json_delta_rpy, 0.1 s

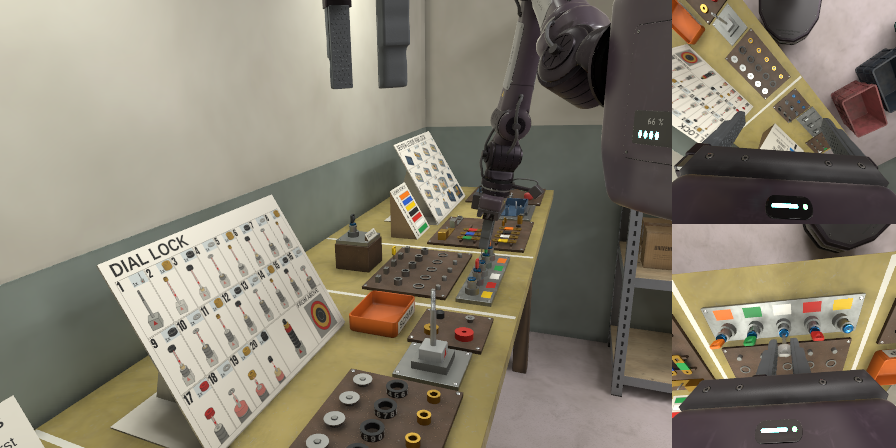R 11 -555 86, 12 -11 -99, 69 72 0, 18. L 512 -6 476, 0 0 -100, 0 100 0, 110. Base. Camera 674 413 471, -28 -92 -27, -95 31 -6

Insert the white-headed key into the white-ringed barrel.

{"right": {"position": {"x": 0.1, "y": -0.2, "z": -1.6}, "grip": 0.08}}
